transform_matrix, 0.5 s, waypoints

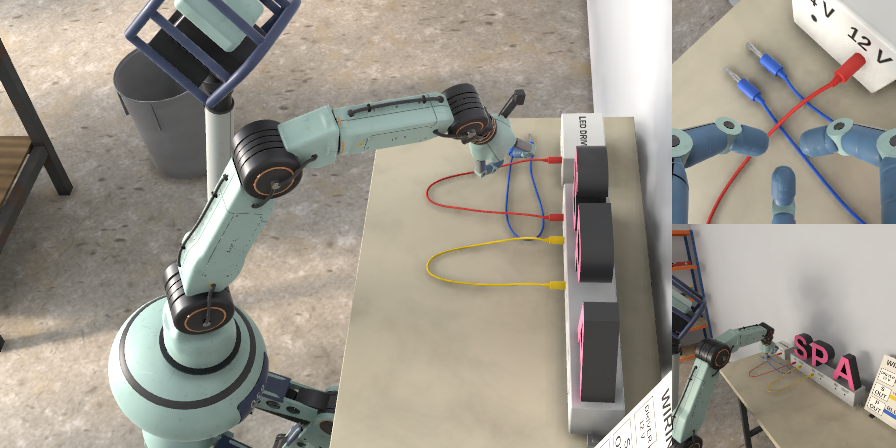R 484 420 932, 18 52 -84, 51 -78 -37, 26, tips 0 -21 133, 18 11 133, -18 10 133. Base. Camera 813 -894 2227, -33 60 -73, 93 35 -14
matrix: 0.842 0.508 0.181 0.484 0.359 -0.779 0.515 0.420 0.402 -0.369 -0.838 0.932; gripper: 0.026; thumb: 0.000 -0.021 0.133; index: 0.018 0.011 0.133; middle: -0.018 0.010 0.133
base: 0.000 0.000 0.000

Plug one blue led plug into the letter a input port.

matrix: 0.995 -0.039 0.093 0.477 -0.082 -0.849 0.522 0.458 0.058 -0.527 -0.848 0.914; middle: -0.019 0.011 0.132
